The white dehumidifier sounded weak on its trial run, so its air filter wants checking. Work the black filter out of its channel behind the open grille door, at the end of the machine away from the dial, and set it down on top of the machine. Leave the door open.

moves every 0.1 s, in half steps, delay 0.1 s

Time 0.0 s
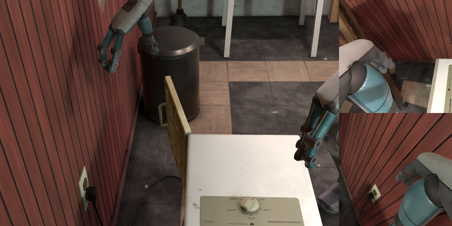C537 R471656517500600500418500442119t521486652i530630654m506630655e533639633 L570639406500600500581500559119t522514652i530370654m506370654e689631378

hold
R502502500t500503501i500497501m500496500
R506506499496498501500t500507501i500493501m500493500
R512512500492494503500t500510501i500490501m500490500
R518520499489492504500t500511500i500490500m500490500
R527532498485488506500t500510500i500491500m500489500
R535540495479486507500t500510500i500490500m500489500
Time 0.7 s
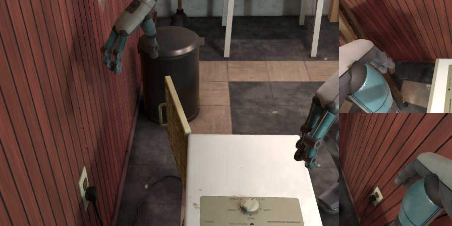C537 R473659517498600496420496440101t522497653i530618655m506620654e536639637 L570639406500600500581500559119t522514652i530370654m506370654e689631378

R541546496475484508500t500510500i500490500m500489500
R546552493472482510500t500511500i500490500m500489500
R548554493472480510500t500511500i500490500m500489500
R548554493472480510500t500510500i500489500m500489500
R550550493472480510500t500510500i500489500m500490500
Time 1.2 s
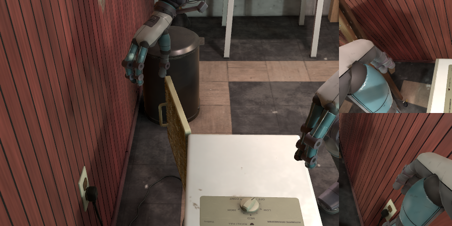C537 R484670514492596474431476431068t521514653i530602655m506602655e548640652 L570639406500600500581500559119t522514652i530370654m506370654e689631378

R551550495472482510500t500509500i500489500m500490500
R551550497472482510500t500509500i500489500m500490500
R551550497472482512500t500509500i500489500m500489500
R551550499470482512500t500510500i500489500m500489500
R552550502470482510500t500510500i500493500m500495500
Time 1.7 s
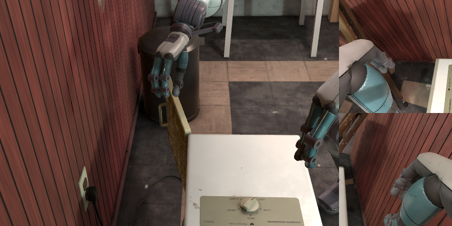C537 R496682512489586450447453430036t521528653i530584655m506585655e559641663 L570639406500600500581500559119t522514652i530370654m506370654e689631378

R552550506470484510500t500509500i500495500m500495500
R553550510470484512500t500503499i500495499m500497499
R555550512470486512500t501513496i500489496m500492498
R554548516470488512500t500502500i500500499m500499500
R556548516470488512500t500506499i500497499m500499500
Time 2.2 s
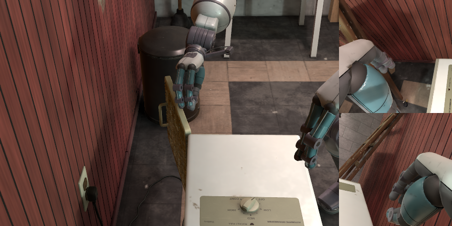C537 R510694513489569428463430439013t522541652i530572654m506575654e564640667 L570639406500600500581500559119t522514652i530370654m506370654e689631378

R556550518470488512500t501512496i500493498m500497498
R556550516470490514500t500497501i500503501m500501500
R558552517470492514500i500507502m500502501
R558552515468492513500
R559550513468492513500
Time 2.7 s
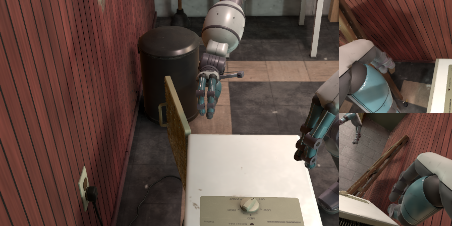C537 R525706517489546412478412457010t522544652i530573654m506575654e571651666 L570639406500600500581500559119t522514652i530370654m506370654e689631378

R557550508470492514500
R560552507470494514500
R558550506470494514500
R556550504472494514500
R544542502474494512500
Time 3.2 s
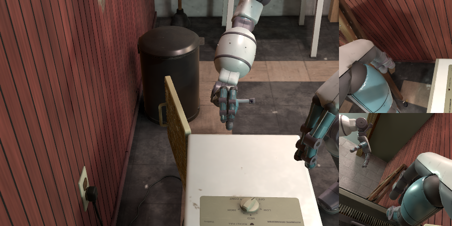C537 R542719520491515402493401485015t522541653i530576654m506576654e584673656 L570639406500600500581500559119t522514652i530370654m506370654e689631378

R536538501478496509500
R524526502485496506500
R516516500491498505500
R508508499
hold
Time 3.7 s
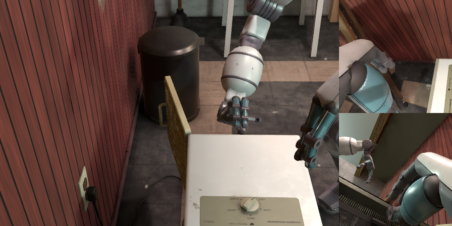C537 R550725521493500400500400500015t522541653i530576654m506576654e588681649 L570639406500600500581500559119t522514652i530370654m506370654e689631378

hold
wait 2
R498502498
R499506492
R499512482
R496518473
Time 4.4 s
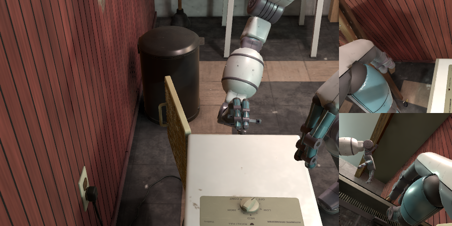C537 R550726520493500400500400500015t522541653i530576654m506576654e588682648 L570639406500600500581500559119t522514652i530370654m506370654e689631378

R495520463
R496518457
R497514453
R496508455
R498504461
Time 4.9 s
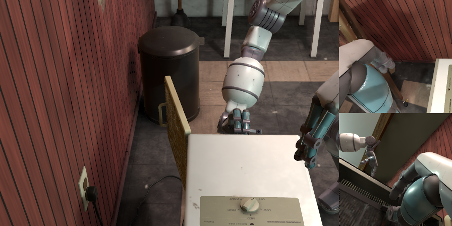C537 R549730511493500400500400500015t522541653i530576654m506576654e588688640 L570639406500600500581500559119t522514652i530370654m506370654e689631378

R496502469
R497500477
R500500486t500502500i500499500m500499500
R501496492t500504500i500496500m500496500
R501494496t500501500i500501500m500501500
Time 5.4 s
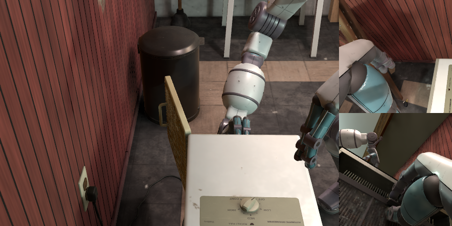C537 R549731503493500400500400500014t522541653i530576654m506574654e588691635 L570639406500600500581500559119t522514652i530370654m506370654e689631378

Rt500508498i500495499m500499500
Rt501518494i500489496m500497499
Rt503527489i500483493m500494497
R500498500m500494497
Rt503523490i499486494m500493497
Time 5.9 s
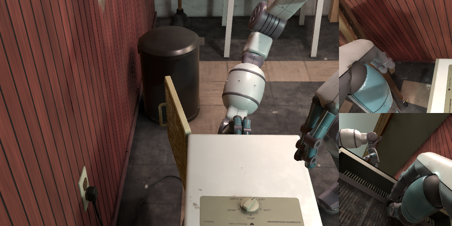C537 R549730503493500400500400500000t522549651i530569653m506570653e588691635 L570639406500600500581500559119t522514652i530370654m506370654e689631378

hold
hold
Rt503522491m501493497
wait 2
R500496500
R500494502
R501490506
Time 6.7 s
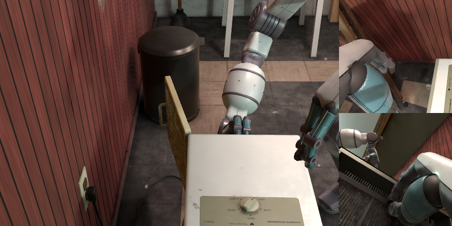C537 R549730503493500400500400500000t522550651i529570653m506570653e588691635 L570639406500600500581500559119t522514652i530370654m506370654e689631378

R501486508
R501484508
R501486508
R503488508
R502490512
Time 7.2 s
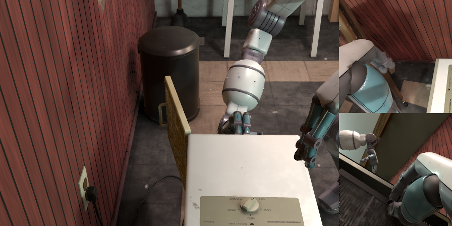C537 R549727505493500400500400500000t522549651i529570653m506569653e588689638 L570639406500600500581500559119t522514652i530370654m506370654e689631378

R502490514
R502492514
R504492517
R505490521
R504488527
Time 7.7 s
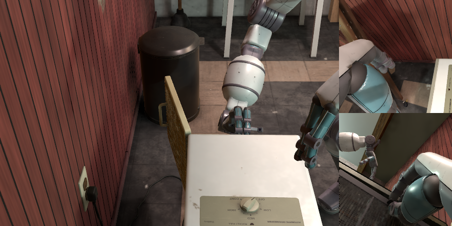C537 R549725509493500400500400500000t522550651i529570653m506569653e588686642 L570639406500600500581500559119t522514652i530370654m506370654e689631378

R506488529
R506488527e495480521
R505488521
R502492514
R501496510
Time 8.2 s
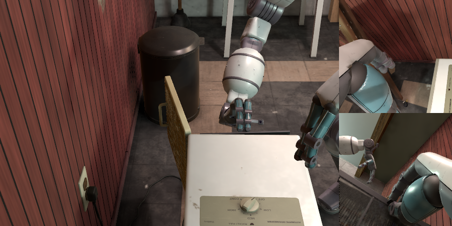C537 R551722515493501400500400499000t522550651i529570653m506569653e587681648 L570639406500600500581500559119t522514652i530370654m506370654e689631378

hold
hold
R502500500
hold
hold
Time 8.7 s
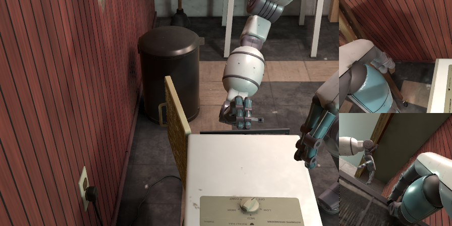C537 R551721516493500400500400500000t522550651i529570653m506569653e587681649 L570639406500600500581500559119t522514652i530370654m506370654e689631378

hold
R499494504502500500500
R501488508506500501500
R502474516510500499500
R501462520516500498500
R499444520525500498500t501522491
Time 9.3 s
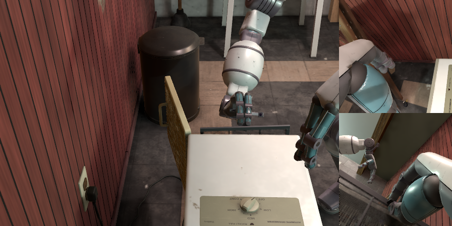C537 R551718519493506400500400494000t522550651i529570653m506569653e587677653 L570639406500600500581500559119t522514652i530370654m506370654e689631378

R498430512531500498500
R500422500533498499500
R500418488535498497500
R500420474537500497500
R499424464537500497500
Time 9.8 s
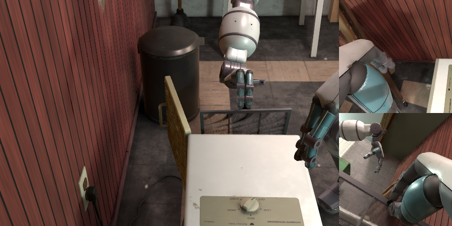C537 R551701519494534406497406466000t522550651i529570653m506570653e578652669 L570639406500600500581500559119t522514652i530370654m506370654e689631378

R497430453536500499500
R496438445536500499500
R495446437537500497500
R494452432537500497500
R493462434535500497500
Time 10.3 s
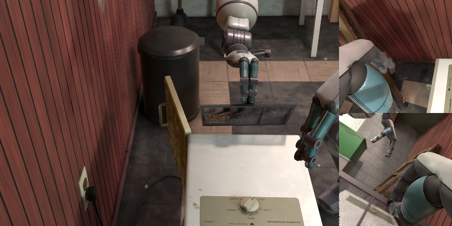C537 R550685504495566425496425434000t522550651i529570653m506570653e566638669 L570639406500600500581500559119t522514652i530370654m506370654e689631378

R493470436533500499500e454528453
R492478432531500498500e461556438
R495482422533500499500e470594413
R494488414537500497500e468612386
R493494410539500498500
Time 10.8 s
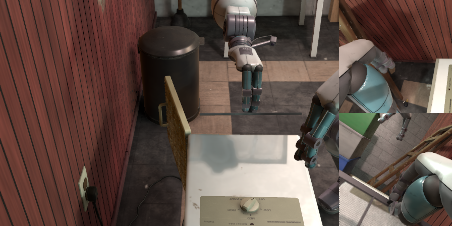C537 R549681488496583445494445417000t522550651i529570653m506570653e558649656 L570639406500600500581500559119t522514652i530370654m506370654e689631378

R491504408539500498500
R494514406538500500500
R494526404536500499500
R494536406536500499500
R493550412535500499500i500486495m500492496e480538349
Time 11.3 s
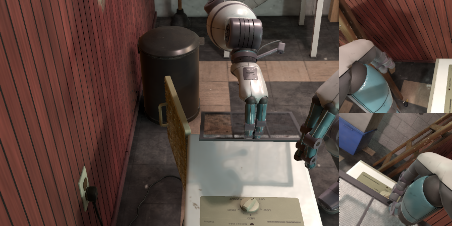C537 R547687463499598479494479402000t522550651i529570653m506570653e544672609 L570639406500600500581500559119t522514652i530370654m506370654e688631378

R494560420531500498500e495534368
R498568433525500498500
R497568451518500501500
R498564469512502502500
R498552484506502501500
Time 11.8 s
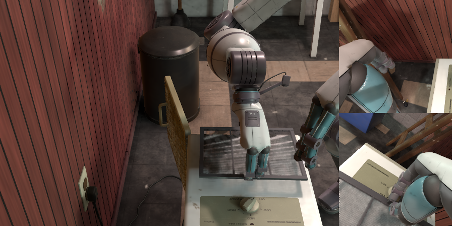C537 R546702449500600498494498400000t522549652i530569653m506569653e543677587 L570639405500600500581500559119t522514652i530370654m506370654e689631378

R499540492
R498526498
R500514500
hold
hold
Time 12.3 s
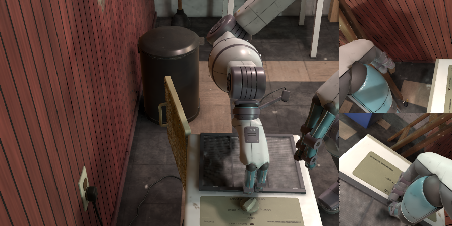C537 R546710448500600500493500400000t522549652i530569653m506569653e546680584 L570639406500600500581500559119t522514652i530370654m506370654e689631378

hold
Rt501512496i500493497m500496498
Rt500499500i500499500m500499500
R500498500i500501500m500501500
hold
R500496500t500500499i500501500m500501500
R500498500i500501500m500501500
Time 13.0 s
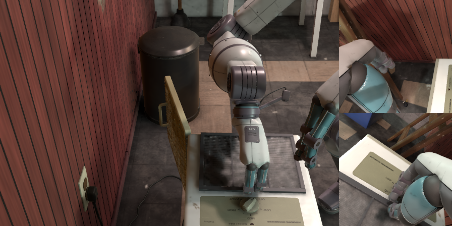C537 R546710448500600500493500400004t522547652i530571654m505571653e546680585 L570639406500600500581500559119t522514652i530370654m506370654e689631378

Rt500499500i500502500m500502500
Rt500499500
R500496500t500497500i500503500m500503500
R500490500t500494501i500504501m500504501
R500478500t500493501i500505501m500505501
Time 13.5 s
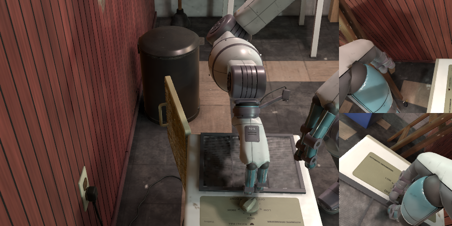C537 R546709448500600500493500400009t522545651i530574654m505574653e546679585 L570639406500600500581500559119t522514652i530370654m506370654e689631378

R500464502t500492502i500506501m500506501
R501444506t500495501
R500428514t500493500i500506500m500506500
R501420520t500497500i500502500m500502500
R502420529t500495500i500504500m500504500
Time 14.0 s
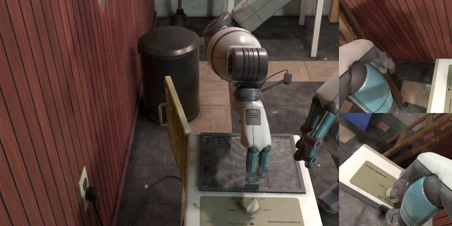C537 R546696450500600500493500400028t521534653i530582655m505582654e543676584 L570639406500600500581500559119t522514652i530370654m506370654e689631378

R501428533t500498500i500502500m500502500
R501444533t500495500i500505500m500505500
R500460524t500498500i500502500m500502500
R502476516t500495500i500505500m500505500
R501488510t500493500i500507500m500507500
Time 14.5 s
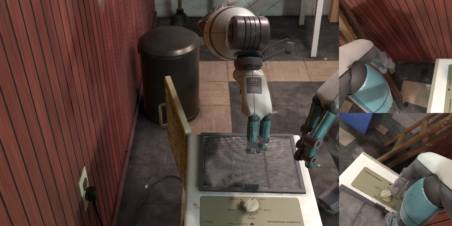C537 R546681457500600500493500400037t521530653i530587655m505587654e538671587 L570639406500600500581500559119t522514652i530370654m506370654e689631378

Ri499506500
hold
hold
hold
hold
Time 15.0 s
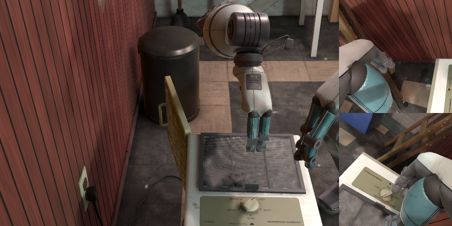C537 R546680458500600500493500400050t521523653i529593655m505594654e537670588 L570639406500600500581500559119t522514652i530370654m506370654e689631378

hold
hold
hold
hold
hold
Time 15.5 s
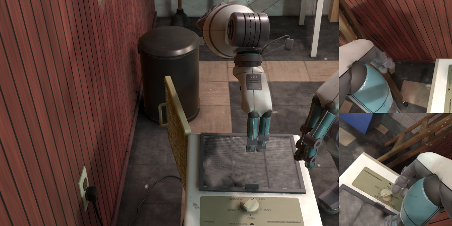C537 R546680458500600500493500400050t521523653i529593655m505594654e537670588 L570639406500600500581500559119t522514652i530370654m506370654e689631378

done
